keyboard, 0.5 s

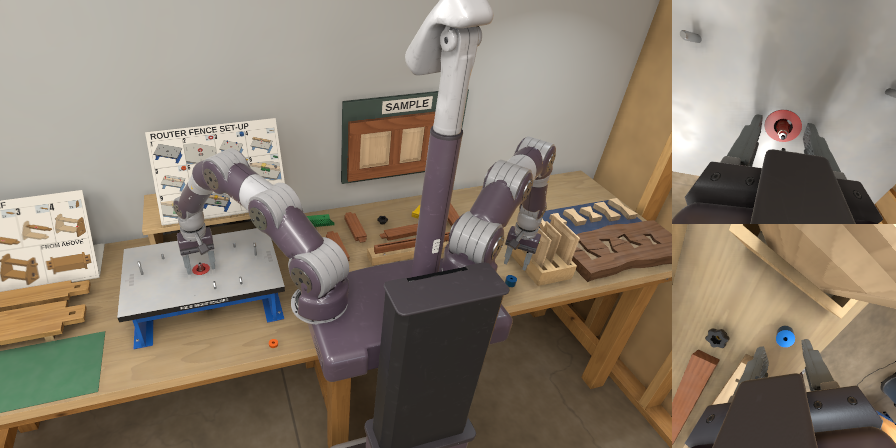R 607 1083 1239, 0 100 0, 87 0 -49, 50. L -400 1000 1119, -1 100 1, 94 0 33, 60. Base. Camera 1173, 0 60 80, 100 -1 0

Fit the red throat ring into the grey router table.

L> r9 w1 k1
